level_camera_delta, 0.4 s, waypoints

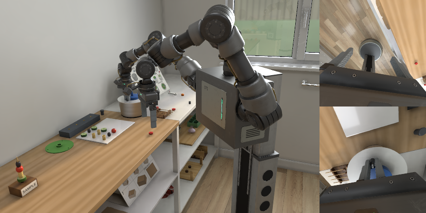R -243 611 1844, 0 100 0, -90 0 44, 14. L -62 443 1066, 0 100 0, -34 0 94, 110. Base. Camera 743, -1 34 94, 100 4 0

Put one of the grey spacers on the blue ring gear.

R500501500500500500511 L500500500 B500500500
